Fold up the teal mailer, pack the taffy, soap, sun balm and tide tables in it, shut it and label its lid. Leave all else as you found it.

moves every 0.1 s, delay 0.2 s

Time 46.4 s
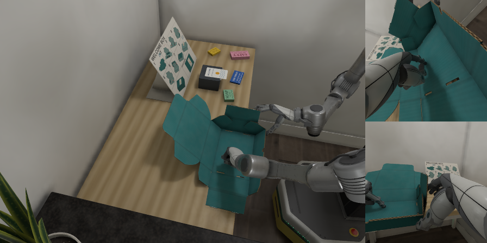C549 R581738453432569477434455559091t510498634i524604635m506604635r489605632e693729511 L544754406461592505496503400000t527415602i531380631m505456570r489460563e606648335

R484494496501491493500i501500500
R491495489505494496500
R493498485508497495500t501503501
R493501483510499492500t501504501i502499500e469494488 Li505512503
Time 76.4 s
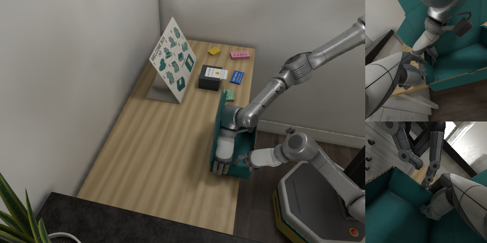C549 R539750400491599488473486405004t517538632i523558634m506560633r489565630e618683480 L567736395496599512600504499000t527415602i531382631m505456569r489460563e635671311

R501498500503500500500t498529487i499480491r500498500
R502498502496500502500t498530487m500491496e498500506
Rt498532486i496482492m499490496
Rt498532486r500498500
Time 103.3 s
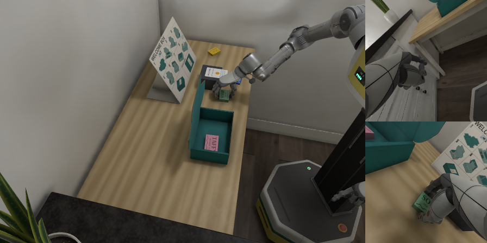C549 R552753513500600500400500498048t513518634i525584636m507581636r489580631e651698564 L661753369492600497598509519000t527415602i531381631m505456569r489460563e711679294

Rt501511498i500496499m500498499
Rt501514498i499493499m500496499
Rt501512498r500497499
Rt501514498i499491499m500494499
Rt501514498
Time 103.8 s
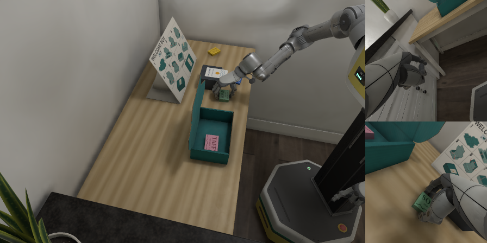C549 R552753513500600500400500498047t514520634i524584635m506581635r489579631e651698564 L661753369492600497598509519000t527415602i531381631m505456569r489460563e711679294

Rt501514498r500498500
Rt501514498
Rt501514498
Rt501514498
Rt501514498
Rt501514498
Rt501514498
Rt501514498
Rt501515498
Rt501515498
Rt501515498
Rt501514498
Rt501514498
Rt501514497
Rt501514497
Rt501514498
Rt501514498i500493499
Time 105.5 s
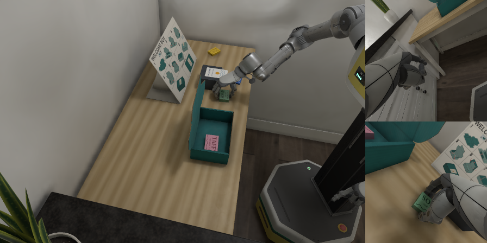C549 R552753513500600500400500498047t513519634i525583635m507581635r489578631e651698564 L661753369492600497598509519000t527415602i531381631m505456569r489460563e711679294

Rt501514498
R501495500t501515498
R501477500t501515498e495488510
R501456498t501515498
R498444491500501500500t501514498
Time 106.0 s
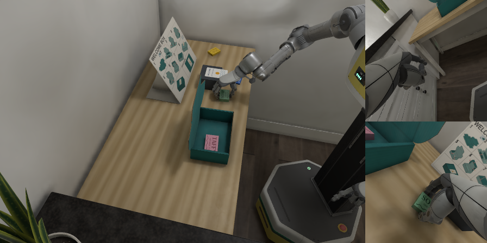C549 R552747513500600500400500498047t513519634i525583635m507581635r489578631e650696565 L661753369492600497598509519000t527415602i531381631m505456569r489460563e711679294

R495445481500502500500t501514498
R490461464501504500500t501515498
R485479448500505500500t501515498
R482490440500506500500t501515497
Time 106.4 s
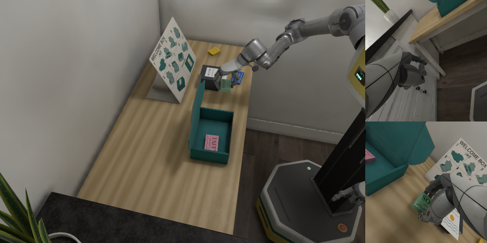C549 R549728502500600500400500503047t513519634i525583635m507581635r489578631e639693565 L661752369492600497598509519000t527415602i531381631m505456569r489460563e711679294

R482496438500506500500t501515497r500497499e451523449
R482499439500506500500t501515497
R483501440500506500500t501514498
R484507441500506500500t501514498m499495499r500498500
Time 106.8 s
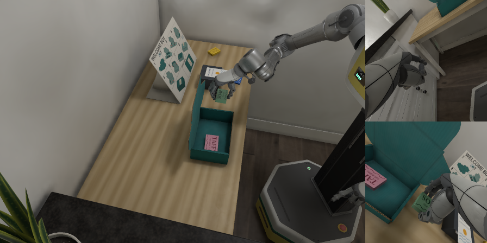C549 R540727475500600500401500512047t513519634i525583635m507581635r489578631e618703543 L661753368492600497598509519000t527415602i531381631m505456569r489460563e711679294

R485511446500505500500t501514498
R491508467500503501500t501515498
R498502490t501515498
Rt501515498
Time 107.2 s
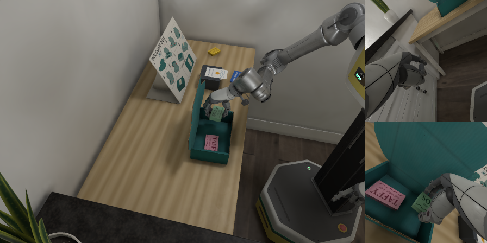C549 R535731456500600501402500518047t513519634i525583635m506581635r489578631e607708522 L661753368492600497598509519000t527415602i531381631m505456569r489460563e712679294

R501499503499500500500t501515497
Rt501515497
R500502501t501515497e499498503
R500518502t501514498r500497499e505502504
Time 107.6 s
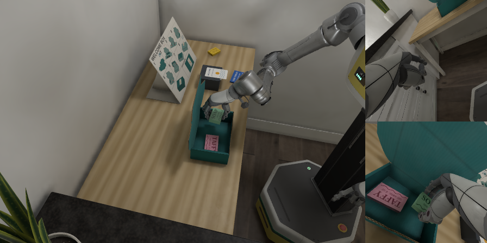C549 R535731456500600500402500518047t513519634i525583635m506581635r489578631e607708522 L661753368492600497598509519000t527415602i531381631m505456569r489460563e712679294

R500534503t501514498e511507503
R500542503t501514498e514509501
R500540502499501500500t501515498r500498500e513508500
R501530502t501515498m500496499
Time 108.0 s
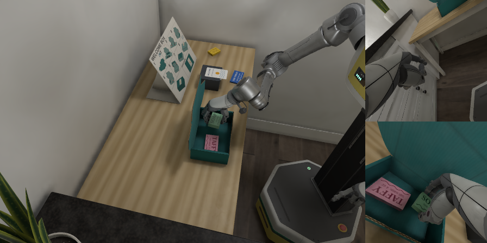C549 R535743457500600500402500518047t513519634i525583635m506581635r489578631e611711523 L661753368492600497598509519000t527415602i531381631m505456569r489460563e712679294

R501518501t501515497
R501508501t501515497
Rt501515497r500497499
Rt501514498
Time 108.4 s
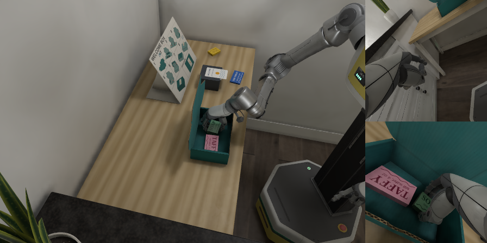C549 R535753457500600500402500519047t513519634i525583635m506581635r489578632e614712522 L661753368492600497598509519000t527415602i531381631m505456569r489460563e712679294

Rt501514498i499492499
Rt501514498r500498500
Rt501514498
Rt500507499i500496500m500498500r500499500
Rt500500499i501500500m500499500r500500499
Rt500499500i500501500m500501500
Rr500501500
Rt500500501i500501500m500502500r500501500
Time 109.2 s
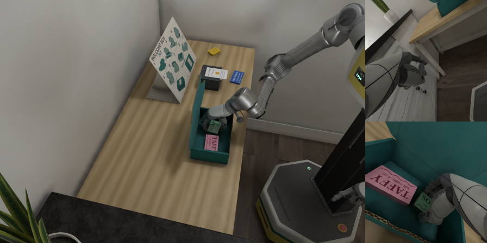C549 R535753457500600500402500519051t513517634i525585635m506582635r489580631e614713522 L661753368492600497598509519000t527415602i531381631m505456569r489460563e712679294

Rt500499500i500502500r500502500
Rt499496500i500505500m500505500r500505500
Rt499492500i500508500m500509500r500512500
Rt498490500i500510500m500512500r500515500
Rt498490500i500511500m500512500r500515500
Rt499492500m500509500r500510500
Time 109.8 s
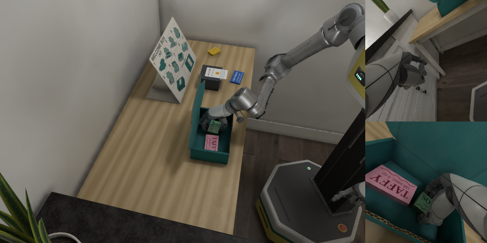C549 R535753457500600500402500519066t512510634i525593635m506591635r489590631e614713523 L661753368492600497598509519000t527415602i531381631m505456569r489460563e712679294

hold
Ri500501500
hold
R501493501
R501483501
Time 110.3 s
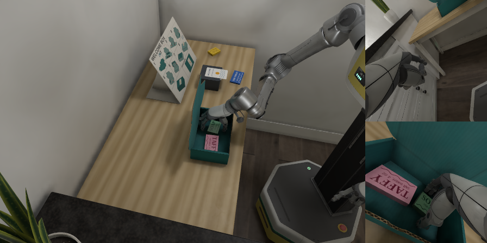C549 R535753457500600500402500519082t511502634i525600635m506600635r489600631e614713522 L661753368492600497598509519000t527415602i531381631m505456569r489460563e712679294

R501468502
R501451504e484488504
R504447515
R510456533
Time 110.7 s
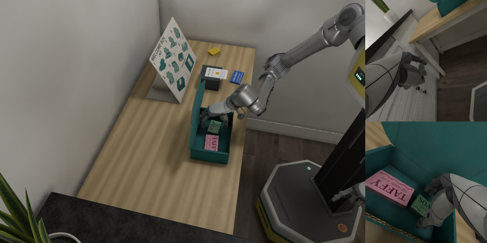C549 R535743458500600499402500519082t511502634i525600635m506600635r489600631e610710524 L661753368492600497598509519000t527415602i531381631m505456569r489460563e712679294

R515473549
R517488558
R518497562e533486550
R517499562501502500500e535484548
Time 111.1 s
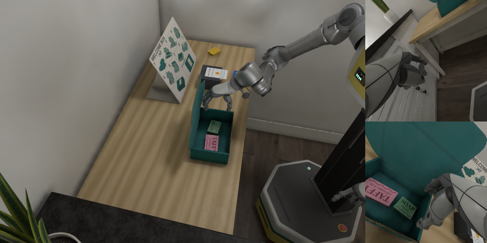C549 R539727473500600499402500519082t511502634i525600635m506600635r489600631e616706539 L661753368492600497598509519000t527415602i531381631m505456569r489460563e712679294

R514499562501505500500e536483542
R510499561500507500500e534483536
R506499562500508500500e532482531
R503500562501509500500e529481527
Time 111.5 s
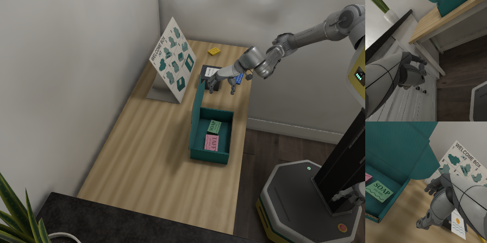C549 R546727500500600500403500524082t511502634i525600635m506600635r489600631e632698558 L661752368492600497598509519000t527415602i531381631m505456569r489460563e711679294

R500500562501509500500
R500500563500508500500
R500499563500508500500
R499498562501509500500
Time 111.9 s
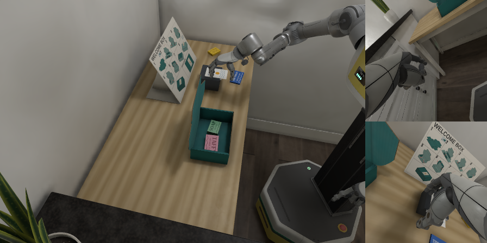C549 R546727527500600499407500536082t511502634i525600635m506600635r489600631e645690569 L661753369492600497598509519000t527415602i531381631m505456569r489460563e711679294

R499499562501509500500
R500499562501508501500e515484512
R500499562501508501500e512484511
R500499562501509500500e508488508
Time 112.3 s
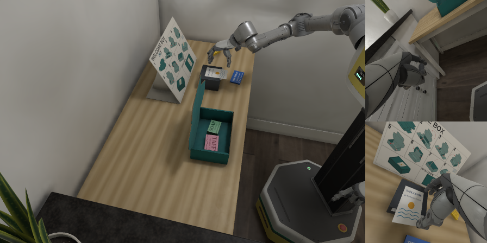C549 R546727558500600499413501549082t511502634i525600635m506600635r489600631e652683575 L661753369492600497598509519000t527415602i531381631m505456569r489460563e711679294

R500499562501509500500e505489507
R500499562501508501500e502490506
R499500562501508501500e498491504
R499503561501509500500e494493502
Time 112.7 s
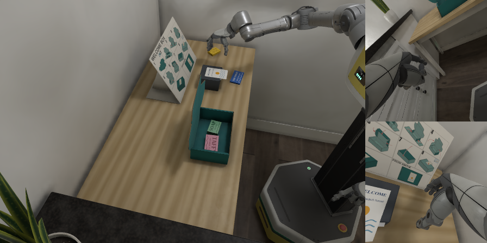C549 R545727586500600499419501559082t511502634i525600635m506600635r489600631e655677578 L661752369492600497598509519000t527415602i531381631m505456569r489460563e711679294

R499512556502509500500
R500528549502508500500
R501529533501506500500
R501515514
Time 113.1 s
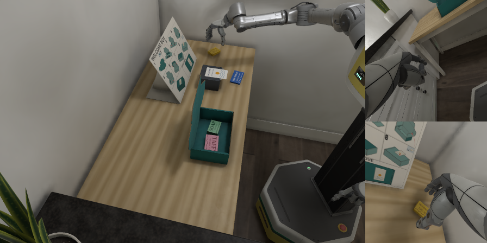C549 R545733611501600499427501569082t511502634i525600635m506600635r489600631e651677578 L661753369492600497598509519000t527415602i531381631m505456569r489460563e711679294

hold
R501499498
hold
R501506499501504501500t500502500i500497500m500497500r500496500
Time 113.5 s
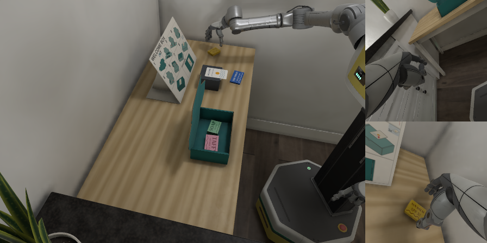C549 R545737615501600500429501570082t511502634i525600635m506600635r489600631e649679577 L661752369492600497598509519000t527415602i531381631m505456569r489460563e711679294

R502518500501509501500t501506500i500493500m500493500r500492500
R502528501501510501500t501509500i500490500m500490500r500489500
R501532500t502511500i500489500m500489500r500489500
R501527499t502510500i500489500m500489500r500489500
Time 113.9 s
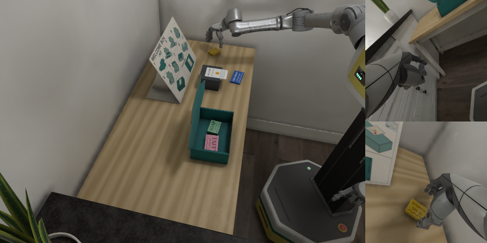C549 R545745615499600500437499577070t511507634i525594635m506594635r489593631e647685573 L661752369492600497598509519000t527415602i531381631m505456569r489460563e711679294

R501517499t502510500i500489500m500489500r500489500
R501507499500500500500t502510500i500493500m500495500r500495500
R501501499t501508500i500495500m500495500r500495500
R501499499t499500500i500499500m500499500r500500501
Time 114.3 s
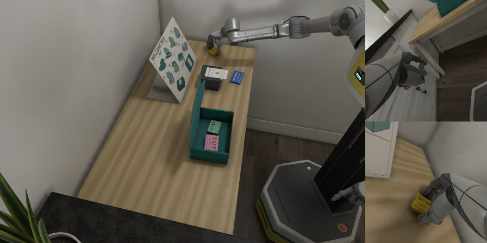C549 R545753615500600501437499578048t513518634i525582636m506582636r489581631e646689570 L661752369492600497598509519000t527415602i531381631m505456569r489460563e711679294

Rt500505499i499496499m500497499r500499500
Rt500511498i499493499m500496499r500498499
Rt501513498i499493499r500497499
Rt501515498i500491499m500494499
Rt501514498r500498500
Rt501514498
Rt501515498
